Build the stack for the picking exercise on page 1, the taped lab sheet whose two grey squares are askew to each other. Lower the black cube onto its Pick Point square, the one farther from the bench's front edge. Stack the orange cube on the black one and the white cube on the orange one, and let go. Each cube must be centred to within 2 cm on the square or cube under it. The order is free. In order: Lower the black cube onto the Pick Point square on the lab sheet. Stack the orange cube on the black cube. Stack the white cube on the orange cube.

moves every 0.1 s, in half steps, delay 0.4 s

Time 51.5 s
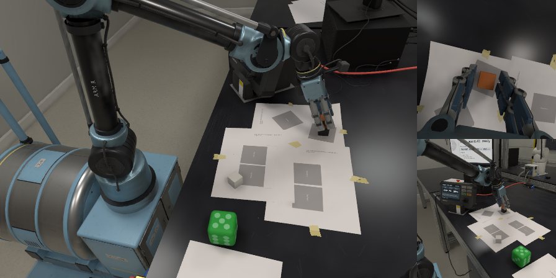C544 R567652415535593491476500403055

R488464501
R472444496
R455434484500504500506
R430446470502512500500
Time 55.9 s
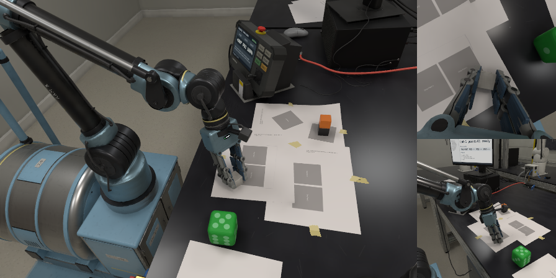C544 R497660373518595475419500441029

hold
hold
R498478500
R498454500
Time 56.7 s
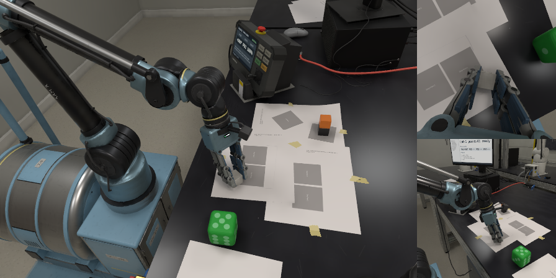C544 R497657373518595476419500441029

R583446550500474500500
R593470557500474500500
R597486561500474498500
R600494563502474498500
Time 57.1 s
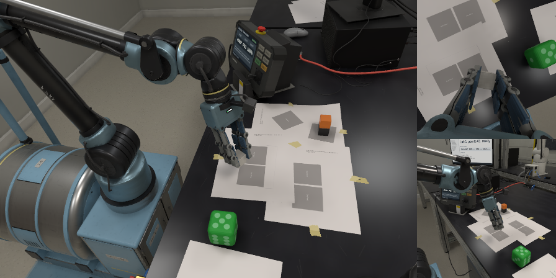C544 R502639376520595477425500434029

R600498563502474498500
R602500563502474498500
R600500563500474498500
R600500563500474500500
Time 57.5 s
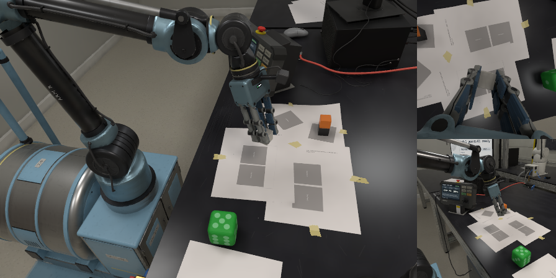C544 R521633387524595480438499422029

R600500565502474500500
R598502563502474498500
R589506557502476498500
R577510548502480498500
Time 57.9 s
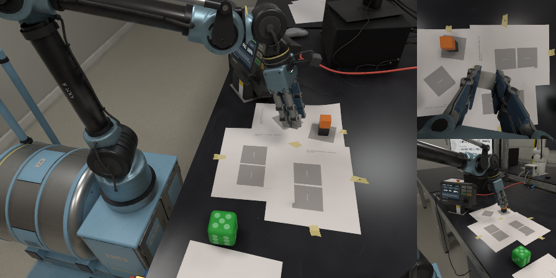C544 R539634398526595484451499413029

R554514535502484498500
R531514522500490498500
R513508509
R502502504500498500500
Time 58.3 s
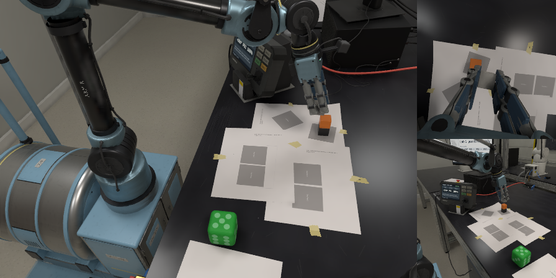C544 R559634410528595489467499406029

hold
hold
R498510502
R498522502
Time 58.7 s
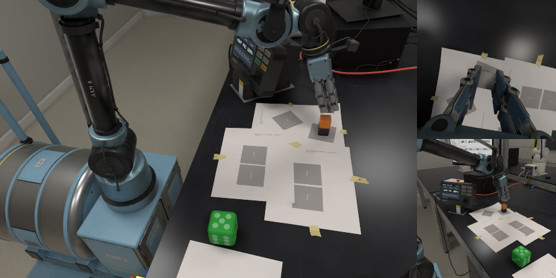C544 R568637415530595492474500403029

R500528502
R498526500
R498520500
R498512500500500500526
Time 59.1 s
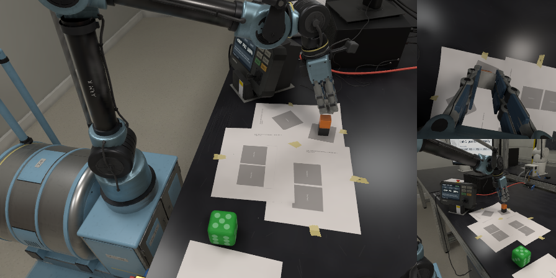C544 R568639416530595492475500403029

R498504502
R498500502
hold
hold
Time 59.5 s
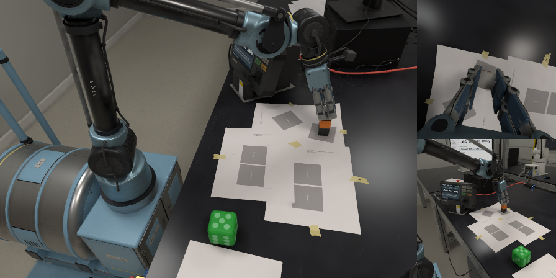C544 R568644415530595492475500403029

hold
R496484500
R494466500
R486442503
R480424507
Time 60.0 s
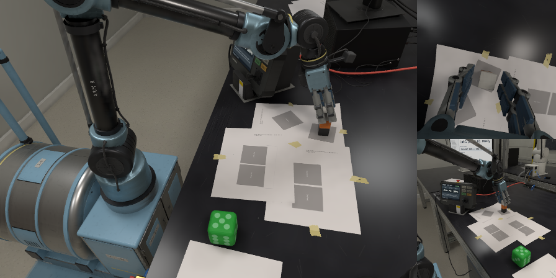C544 R568645416530595492475500403055

R464416510
R455420512
R449432513
R455446512
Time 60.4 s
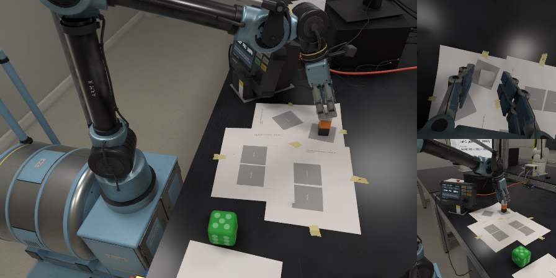C544 R567639416530595492475500403055

R464462508
R476476505
R488488505
hold
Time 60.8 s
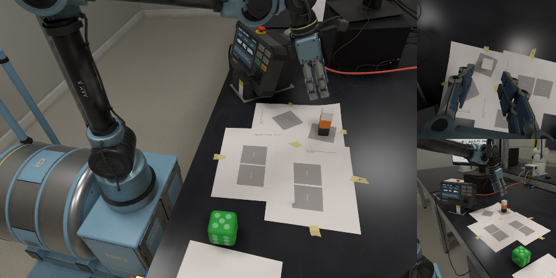C544 R560624418530595492475500403055

hold
R496498500
hold
hold
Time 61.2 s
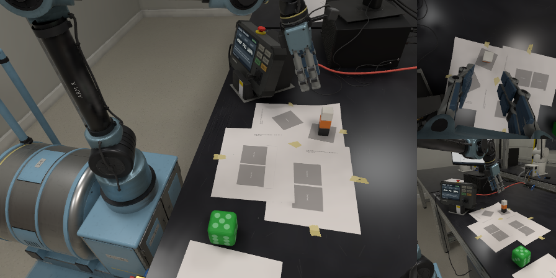C544 R554618419530595492475500403055

hold
hold
hold
hold
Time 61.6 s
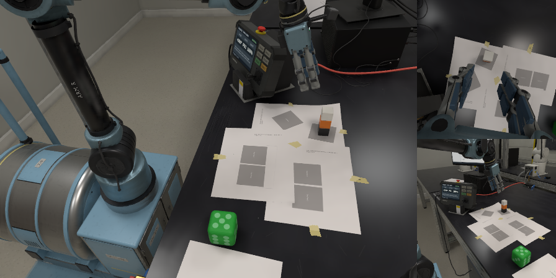C544 R553618419530595492475500403055

hold
hold
hold
hold
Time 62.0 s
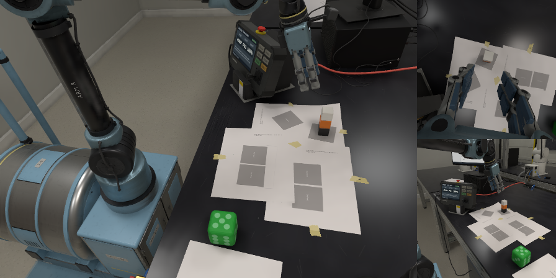C544 R553618419530595492475500403055

hold
hold
hold
hold
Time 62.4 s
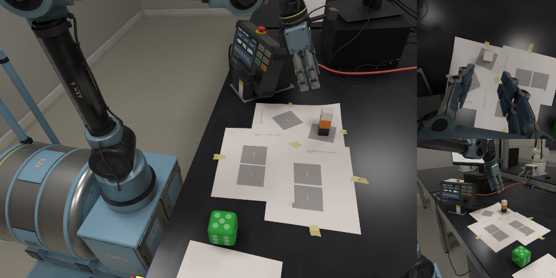C544 R553618419530595492475500403055

done
